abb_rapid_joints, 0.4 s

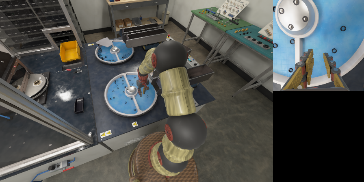R joints 7 13 37 94 -1 36 -14, 554 -68 88, -1 -1 -100, 12 -99 0, 27. Torso joints 263. Base. Camera 47 166 902, 55 -19 -81, -33 -94 0
MoveAbsJ [7.3,13.4,37.1,93.8,-0.6,36.1,-13.5], vmax, fine, tool0;
g_MoveTo 27.3;
Set_torso [262.7];
Set_base [0.0,0.0,0.0];

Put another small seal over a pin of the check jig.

MoveAbsJ [4.9,24.8,31.2,79.4,-0.3,44.5,-8.1], vmax, fine, tool0;
Set_base [0.0,0.1,0.0];
